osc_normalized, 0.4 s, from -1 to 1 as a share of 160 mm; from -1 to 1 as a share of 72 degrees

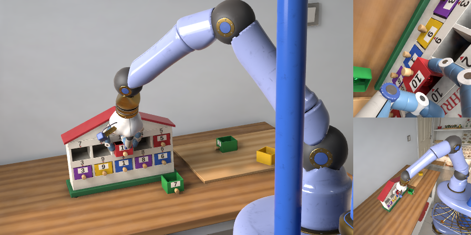R 504 343 134, 47 0 -88, 88 1 47, 49, tips 0 29 102, 31 15 149, -31 15 149. Base. Camera -856 625 683, 90 -29 -32, -32 -95 -5

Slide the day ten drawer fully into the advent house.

[0.002, -0.003, 0.000, -0.001, 0.000, 0.001, 0.09, 0.000, 0.000, 0.000, 0.066, 0.033, 0.001, -0.064, 0.034, 0.000, 0.000, 0.000, 0.000]
